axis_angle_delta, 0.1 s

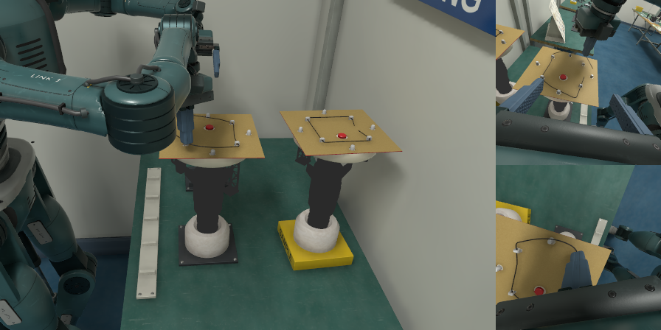R 400 -78 1072, 6 -11 -99, -87 -50 0, 0. L 419 146 1130, -1 -90 -44, -100 0 1, 110. Base. Camera 379 -857 1505, 16 83 -54, 99 -15 7

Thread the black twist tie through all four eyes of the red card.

right position: 1.3 -2.7 0.1; rotation: -0.16 -0.08 -0.98 6.1; gripper: 0.0
left position: 0.0 0.0 0.1
base: 0.0 0.0 0.0
